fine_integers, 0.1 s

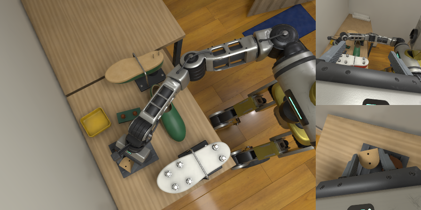R 681 -29 55, 46 36 -81, 62 -78 0, 51. L 376 244 445, 7 -97 -22, -100 -7 1, 110. Base. Camera 561 39 931, -7 -27 -96, -94 34 -2
68067,-2905,5482,-26570,-9261,-8603,5121,37632,24426,44525,14349,-13253,11291,11000,0,0,0

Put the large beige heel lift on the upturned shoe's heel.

66372,-5102,9481,-26572,-9090,-8586,4057,37610,24415,44533,14350,-13256,11292,11000,1,-1,0
